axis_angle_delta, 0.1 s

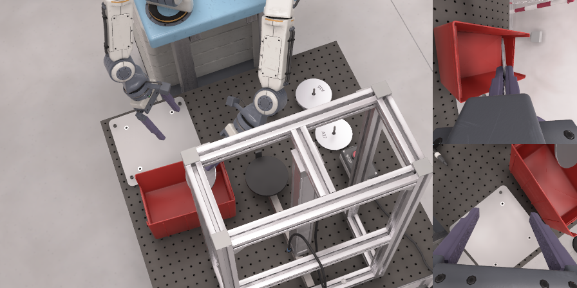R 576 -294 182, 27 28 -92, 73 -69 0, 80. L 748 -232 206, 13 -72 -68, 9 -68 73, 2. Camera 1495 -351 1850, -44 8 -90, 33 94 -7

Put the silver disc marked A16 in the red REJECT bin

right position: 0.0 0.0 0.0
left position: 0.3 -4.2 0.2; rotation: 0.68 0.26 -0.68 6.2; gripper: 0.0
